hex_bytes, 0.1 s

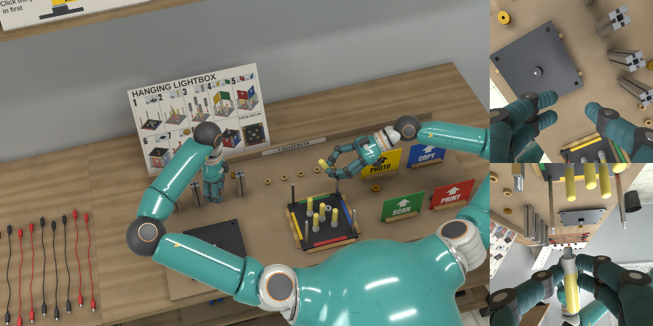R 139 1327 1048, -89 41 -21, 22 -2 -98, 10, tips 0 -15 145, 12 11 147, -12 12 147. L -181 1342 999, 0 100 0, 29 0 96, 28, tips 0 23 145, 12 -22 147, -12 -22 147. Base. Camera 1549, -6 77 63, 100 8 0

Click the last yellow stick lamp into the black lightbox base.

8148078067EF6F2815FFF800800800800800800800800800800800800800800800C65800800800800800800800800800800800800
